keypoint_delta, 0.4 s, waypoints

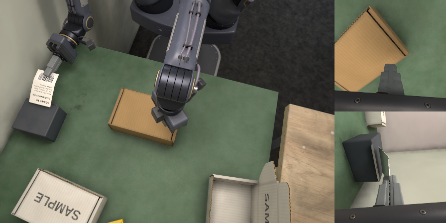R -388 711 404, -39 9 -91, -4 -100 -9, 0. L 3 679 226, -7 100 -4, 49 0 -87, 0. Base. Camera 1629, 1 93 35, 100 -1 0

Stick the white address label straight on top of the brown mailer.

R637499466 L500500500 B500500500
